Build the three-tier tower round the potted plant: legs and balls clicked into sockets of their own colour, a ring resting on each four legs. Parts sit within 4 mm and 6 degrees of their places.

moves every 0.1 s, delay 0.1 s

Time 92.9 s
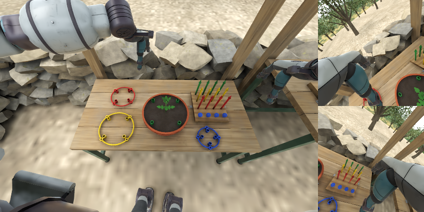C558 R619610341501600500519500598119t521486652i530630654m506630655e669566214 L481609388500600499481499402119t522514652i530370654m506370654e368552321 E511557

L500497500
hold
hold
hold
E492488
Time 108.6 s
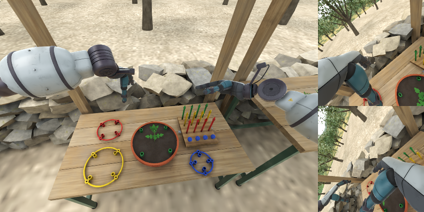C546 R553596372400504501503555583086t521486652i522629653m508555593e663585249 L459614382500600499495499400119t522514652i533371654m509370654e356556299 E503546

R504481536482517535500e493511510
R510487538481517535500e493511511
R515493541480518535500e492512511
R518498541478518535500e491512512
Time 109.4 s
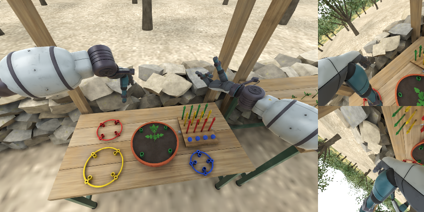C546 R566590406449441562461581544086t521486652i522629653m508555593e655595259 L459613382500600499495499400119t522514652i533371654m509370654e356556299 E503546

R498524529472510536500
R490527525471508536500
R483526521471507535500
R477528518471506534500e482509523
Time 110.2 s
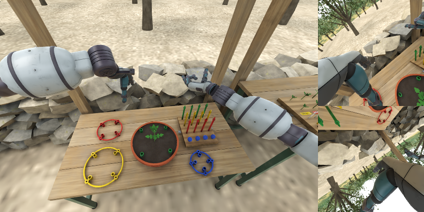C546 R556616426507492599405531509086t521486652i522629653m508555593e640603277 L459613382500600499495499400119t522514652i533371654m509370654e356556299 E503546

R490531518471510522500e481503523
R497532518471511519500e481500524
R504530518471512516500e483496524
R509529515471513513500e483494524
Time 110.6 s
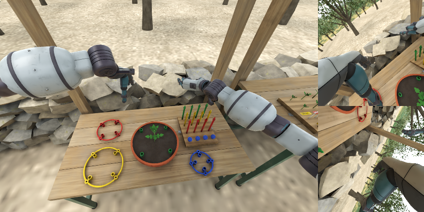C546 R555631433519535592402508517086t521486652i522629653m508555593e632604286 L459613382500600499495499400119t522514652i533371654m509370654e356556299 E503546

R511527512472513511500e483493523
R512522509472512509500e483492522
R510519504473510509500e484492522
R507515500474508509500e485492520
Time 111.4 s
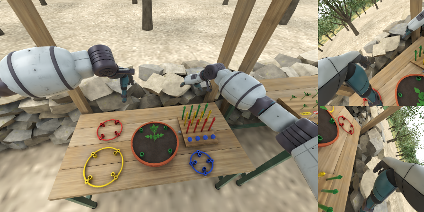C546 R560647432519590539407503538086t521486652i522629653m508555593e620598302 L459614382500600499495499400119t522514652i533371654m509370654e356556299 E503546

R494496491482502508500
R493495491484501507500
R493493491486501507500
R493492492487500506500e492491510
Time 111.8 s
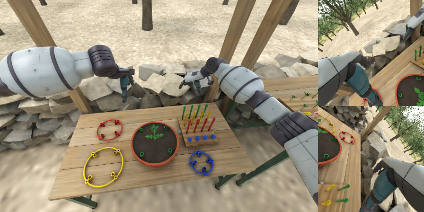C546 R556645427509598517408502539086t521486652i522629653m508555593e615595307 L459613382500600499495499400119t522514652i533371654m509370654e356556299 E503546

R494493492489500505500e493491509
R495493494491500505500e494493508
R496493495493500504500
R496496496494499503500 L500501500
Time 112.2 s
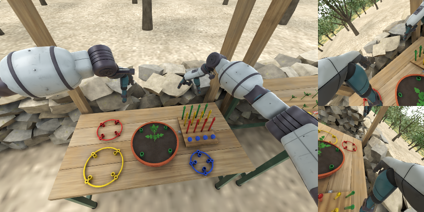C546 R554642424502600503408500539086t521486652i522629653m508555593e613592310 L459614382500600499495499400119t522514652i533371654m509370654e356556299 E503546

R497496498
R498497499498500501500
hold
hold
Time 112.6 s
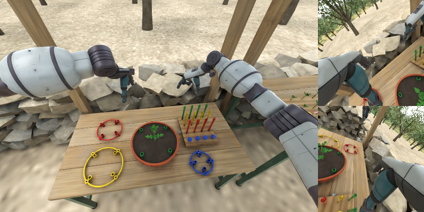C546 R553641423500600500408500538086t521486652i522629653m508555593e612592311 L459614382500600499495499400119t522514652i533371654m509370654e356556299 E503546

R501500500
hold
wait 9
R500504500t500501500i500492502 L497504498t500499500i500504501m500501500
R500509500t500504501i500488502 L492511496t500496501i500508501m500505500
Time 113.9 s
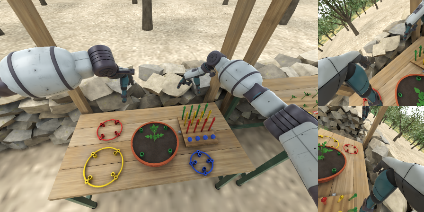C546 R553642423500600500408500538084t521487652i522628653m508555593e612592311 L458614382500600499495499400119t522513652i533372654m509370654e356556298 E503546

R500513500t500508501i500486501 L485522492500501500500t500493501i500510501m500508500
R499513500t500510501i500488500 L479529489500504500500t500490501i500510500m500510500
R499513500t500511500i500490500 L474535487500509500500t500489501i501510500m500511500
R499513499t500510500i500490500 L472537486500514500500t499489500i501510500m500511500
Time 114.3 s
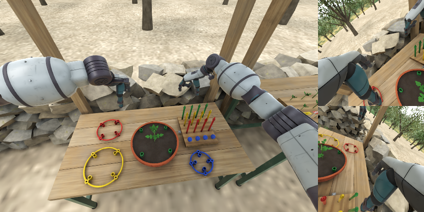C546 R553647423500600500408500539065t522498653i522610654m508555593e611594310 L451625378500600499489499401099t522502653i533385655m509381654e350560290 E503546

R500513499t500510500i500490500 L474534487500518500500t499489500i500510500m500511500
R500513500t500510500i500489500 L478529490500519499500t500489500i500510500m500511500e483498473
R500514500t500511500i500489500 L483524492500520499500t500490500i500510500m500511500e487496479
R500515500t500512500i500489500 L485522493500520499500t500490500i500504500m500505500e490497482
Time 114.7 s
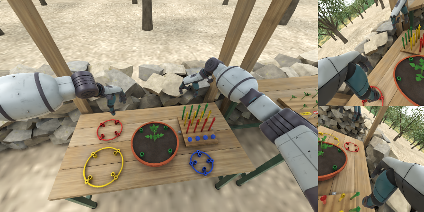C546 R553652423500600500408500538045t522510653i522597654m508555593e610597310 L442637373500600499463499407072t521489654i534398655m509396654e343560279 E503546

R500513501t500511500i501489500 L486520493500519500500t500498500i500504500m500505500e492497485
R500512501t500511500i501489500 L486518493500519500500t500498500m500504500
R500515499t500510500i501489500 L486519493500520500500t500502500i500501500m501500500
R500515499t500510500i501491500 L487517494500520499500t501492499i500504499m500503499
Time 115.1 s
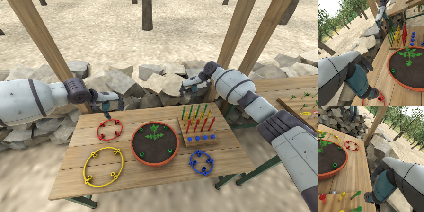C546 R553658423500600500408500538025t522524653i523583655m508555593e608599310 L436645370499600500439499421064t521485654i534402655m509400655e341559274 E503546

R500512500t500510500i500496500 L488516495500519499500t500499500i500500499m500501500
R500513500t500510500i500498500 L489516495500519500500t500499500i500501500
R501514500t500503499i500496499 L489517494499520500500t500501500i500498500
R500514500t501515496i503481495m500500497 L488516494499520500500
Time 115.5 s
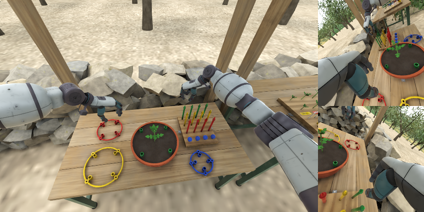C546 R553664423500600500408500538011t522535653i523578654m508555593e606601309 L431652368500600500419500441060t522483653i534403654m509401654e340560273 E503546

R500514500t500501500i500500501m500500501 L488516494500520500500i500499500
R499514500t499501501i499505502m500500501 L488516494500520500500
R500513500t500500501i500503501m500500501 L488517494500520500500
R500513500t500500501i500503501e498502501 L488517495500520500500
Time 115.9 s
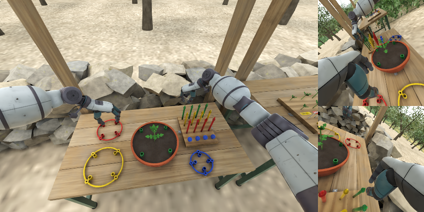C546 R553669423500600500408500538006t522538653i524575655m508555593e604603309 L426659366500600500406500466060t522482653i534402654m509401654e341564274 E503546

R500512501 L488517494500520500500
R501510501i499504501 L488518493500519501500e506507509
R500506500i499502500m500500501 L487519493500519501500e506506510
R500501500501499500500 L486520493500520501500
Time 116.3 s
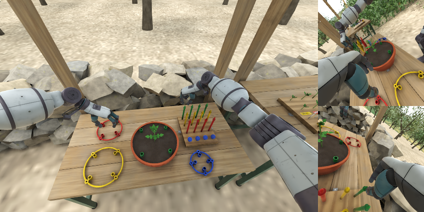C546 R553673423500600500408500538007t522538653i524577655m508555593e604603309 L421666363500600501400500493060t522482653i534402654m509401654e343567276 E503546

L484523492499520500500
L483522492499520500500
L482525491500519501500
L480529490500519501500
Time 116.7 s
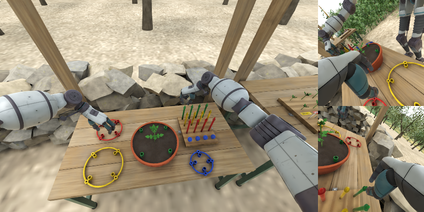C546 R553673423500600501407500538008t522538653i523578655m508555593e604603309 L414675359501600500402501521060t522482653i534402654m509401654e346571279 E503546

L477532488500519501500
R500500500 L475534488500520501500e509511509
L472539486500519501500e509512508
L470542485499517501500e510515507
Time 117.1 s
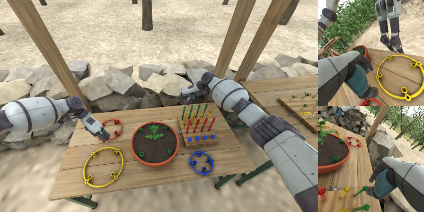C546 R553673423500600501407500538008t522538653i523578655m508555593e604603309 L404689354501600501412500547060t522482653i534402654m509401654e349577283 E503546

L468545482499514501500e508518503
L468543484500510501500e507517502
L471540485500506501500e506516500
L475535487500503501500e505514499
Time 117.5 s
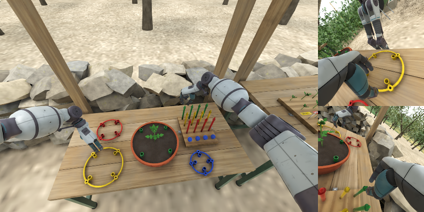C546 R553673423500600500407500538008t522538653i523578655m508555593e604603309 L391707347501600499420501560060t522482653i534402654m509401654e353584283 E503546

L482526491
L488516494
L495506498
hold
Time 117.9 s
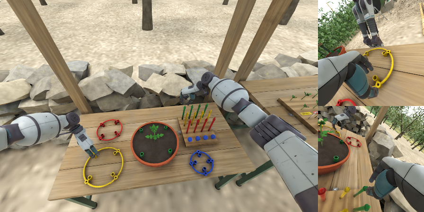C546 R553673423500600501407500538008t522538653i523578655m508555593e604603309 L386714344500600500421501561060t522482653i534402654m509401654e354588283 E503546

hold
hold
hold
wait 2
R500504500
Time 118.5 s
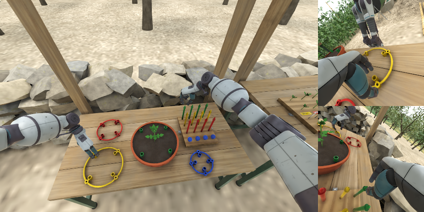C546 R553673423500600500407500538008t522538653i523578655m508555593e604603309 L386714344500600499421500561060t522482653i534402654m509401654e354588283 E503546

R500508500
R500514500
R500517500
R499516500
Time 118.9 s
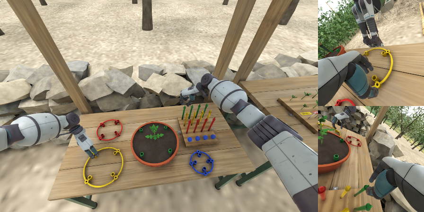C546 R553678423500600500407500538008t522538653i523578655m508555593e601605309 L386714344500600499421500561060t522482653i534402654m509401654e354588283 E503546

R500512500
hold
R500502499
hold
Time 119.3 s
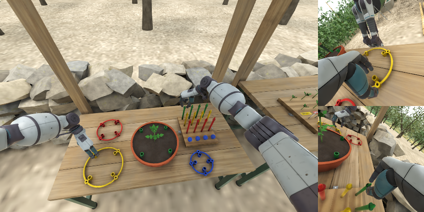C546 R553681423500600500407500538008t522538653i523578655m508555593e600606309 L386714344500600500421500561060t522482653i534402654m509401654e354588283 E503546

Rt500504500i501495500 L500500500
Rt500506500i501494500
Rt500506500i501494500
Rt500505500i501494500
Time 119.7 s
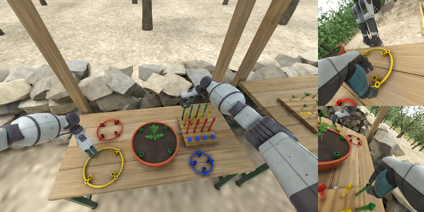C546 R553681423500600500407500538000t522543654i524572655m508555593e600606309 L386714344500600499421500561060t522482653i534402654m509401654e354588283 E503546

Rt500505500i501494500
Rt500502499i500497499
Rt500505498i500495498m500500498
Rt501509497i501492497m500499496
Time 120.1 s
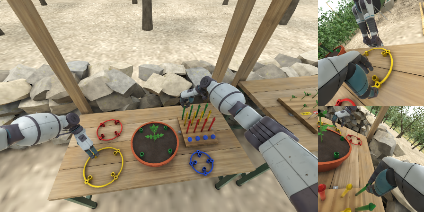C546 R553681423500600500407500538000t522544654i524570655m508555593e600606309 L386714344500600500421500561060t522482653i534402654m509401654e354588283 E503546

R500497500t501510497i502491497
R500490500t501510497i502490497m500500496
R499479500m500500496
R497466499m500500496
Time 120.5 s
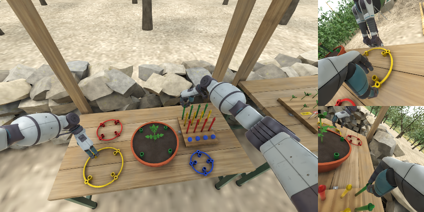C546 R553677423500600501407500538000t522546653i525570655m508554588e602605309 L386714344500600499421500561060t522482653i534402654m509401654e354588283 E503546

R490456496m501500496e517486499
R479452491e516486499
R468456486m500500496e512489499
R458464482
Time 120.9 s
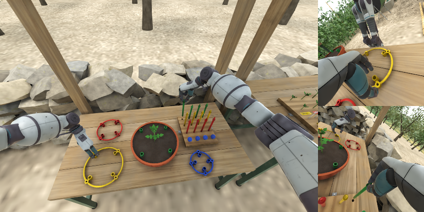C546 R545659420500600501407500538000t522546653i525570655m509554583e608600309 L386715345500600500421500561060t522482653i534402654m509401654e354588283 E503546

R454471480m500500496
R450474479
R449477478m500501498
R449481477
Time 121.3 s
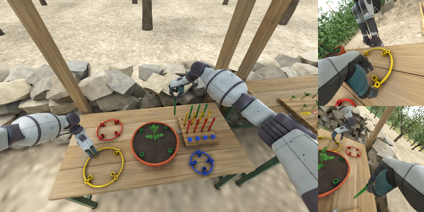C546 R525648411500600501407500538000t522546653i525570655m509555579e608600309 L386715344500600499421500561060t522482653i534402654m509401654e354588283 E503546

R449485475e491500506
R448486474e489500507
R448487473e487501507
R449489472
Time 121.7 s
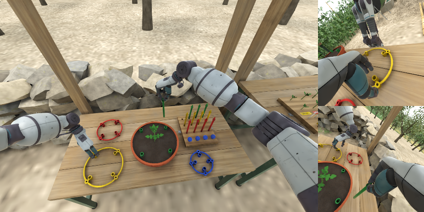C546 R504642401500600501407500538000t522546653i525570655m509555579e604600311 L386715344500600499421500561060t522482653i534402654m509401654e354588283 E503546

R450491471
R450493468499500501500
R452494465
R455496462
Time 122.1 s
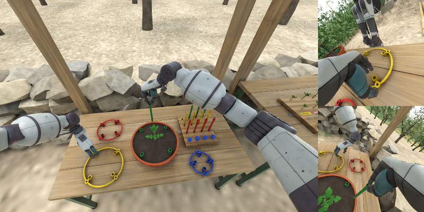C546 R483639388500600500408500538000t522546653i525570655m509555579e597603313 L386715344500600499421500561060t522482653i534402654m509401654e354588283 E503546

R459498458
R464501453
R472503449e496510495
R482505446
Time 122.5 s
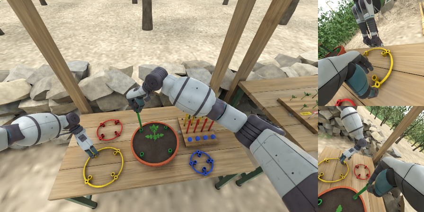C546 R468639369500600500408500538000t522546653i525570655m509555579e592607312 L386715344500600499421500561060t522482653i534402654m509401654e354588283 E503546

R494507443
R505510442
R514510447
R519509454
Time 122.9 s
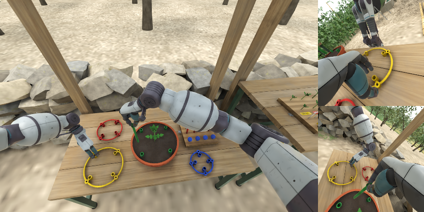C546 R469643347500600501408499538000t522546653i525570655m509555579e599614305 L386715344500600499421500561060t522482653i534402654m509401654e354588283 E503546

R519508464
R514506476
R508504488
R503502495
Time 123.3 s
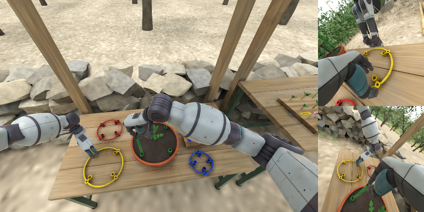C546 R474645335499600501407499538000t522546653i525570655m509555579e606616298 L386714345500600500421500561060t522482653i534402654m509401654e354588283 E503546

hold
hold
hold
hold
hold
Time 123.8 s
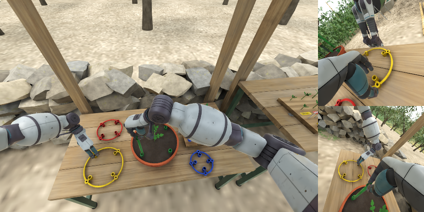C546 R475645335499600500407499538000t522546653i525570655m509555579e607616298 L386715344500600500421500561060t522482653i534402654m509401654e354588283 E503546

hold
R497504502
R496508503
R496510503
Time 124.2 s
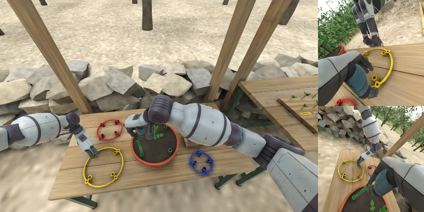C546 R474647336500600500407500538000t522546653i525570655m509555579e606617298 L386715344500600500421500561060t522482653i534402654m509401654e354588283 E503546

R498509502
R499509500
R501509499
R502508499
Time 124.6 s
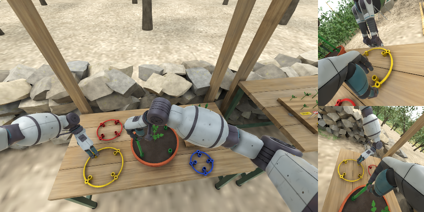C546 R473651336500600500407500538000t522546653i525570655m509555579e605619297 L386715344500600499421500561060t522482653i534402654m509401654e354588283 E503546

R502507500
R501505500
Rt502509497i501489496m500501500
hold
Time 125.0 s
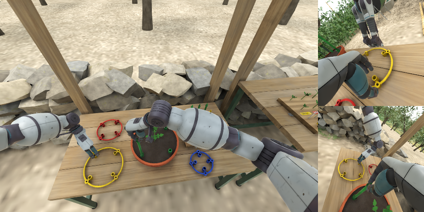C546 R474653336500600500407500538000t522546653i525570655m509555579e606619296 L386715344500600500421500561060t522482653i534402654m509401654e354588283 E503546

hold
hold
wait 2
R502502499
R504505498
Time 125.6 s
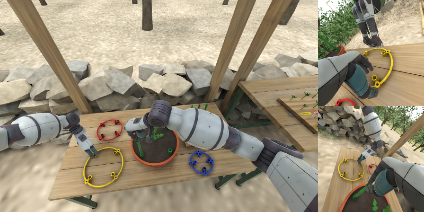C546 R474653336500600500407500538000t522545653i524569655m509556579e606619295 L386715344500600500421500561060t522482653i534402654m509401654e354588283 E503546

R505509497
R505510498
R503511499
R501514499
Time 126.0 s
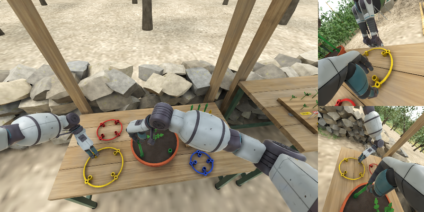C546 R476656335499600500407499538000t522545653i524569655m509556579e608620294 L386714345500600500421500561060t522482653i534402654m509401654e354588283 E503546

R500517499
R501518500t500511497i501492497
R501518499
hold
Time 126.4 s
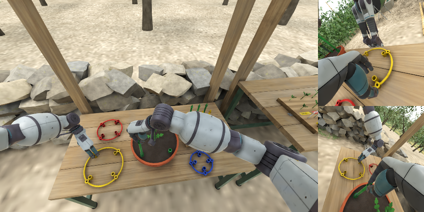C546 R475657336498600501407498538000t522544653i525568654m509556579e608621294 L386715345500600500421500561060t522482653i534402654m509401654e354588284 E503546

hold
hold
R501513500
R501507500
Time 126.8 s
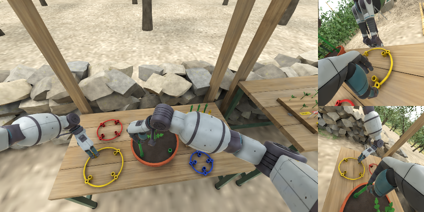C546 R475657336498600501408498538000t521544653i525568654m509556579e608621294 L386715345500600499421500561060t522482653i534402654m509401654e354588284 E503546

R501502500
R500498500t501508498i501493498
R500498500t500502499i500497499
Rt500499500i500499500e500495504
